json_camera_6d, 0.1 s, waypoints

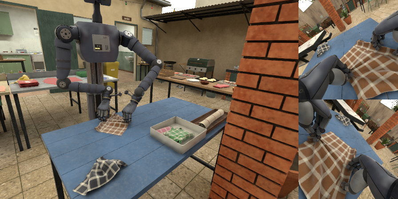R -321 142 1131, 0 96 28, -16 27 -95, 44, tips 15 17 124, 21 76 125, 4 76 125, -13 77 122, -28 78 109. L -167 148 1068, -15 93 34, 50 -22 84, 0, tips 13 -49 122, 22 -46 124, 1 -50 125, -13 -47 122, -27 -49 109. Base. Camera 529, 4 -95 -32
{"right": {"position": [-0.321, 0.142, 1.131], "rotation": [0.987, 0.042, -0.152, -0.158, 0.275, -0.948], "gripper": 0.044, "thumb": [0.015, 0.017, 0.124], "index": [0.021, 0.076, 0.125], "middle": [0.004, 0.076, 0.125], "ring": [-0.013, 0.077, 0.122], "little": [-0.028, 0.078, 0.109]}, "left": {"position": [-0.167, 0.148, 1.068], "rotation": [-0.851, -0.299, 0.432, 0.502, -0.221, 0.836], "gripper": 0.000, "thumb": [0.013, -0.049, 0.122], "index": [0.022, -0.046, 0.124], "middle": [0.001, -0.050, 0.125], "ring": [-0.013, -0.047, 0.122], "little": [-0.027, -0.049, 0.109]}, "base": [0.000, 0.000, 0.000]}

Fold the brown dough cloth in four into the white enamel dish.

{"right": {"position": [-0.321, 0.144, 1.132], "rotation": [0.987, 0.042, -0.152, -0.158, 0.274, -0.949], "gripper": 0.045, "thumb": [0.015, 0.017, 0.123], "index": [0.021, 0.076, 0.125], "middle": [0.004, 0.076, 0.125], "ring": [-0.013, 0.077, 0.122], "little": [-0.028, 0.079, 0.109]}, "left": {"position": [-0.156, 0.149, 1.064], "rotation": [-0.851, -0.298, 0.433, 0.503, -0.220, 0.836], "gripper": 0.000, "thumb": [0.020, -0.079, 0.102], "index": [0.018, -0.026, 0.113], "middle": [0.005, -0.040, 0.120], "ring": [-0.013, -0.048, 0.122], "little": [-0.027, -0.049, 0.109]}, "base": [0.000, 0.000, 0.000]}
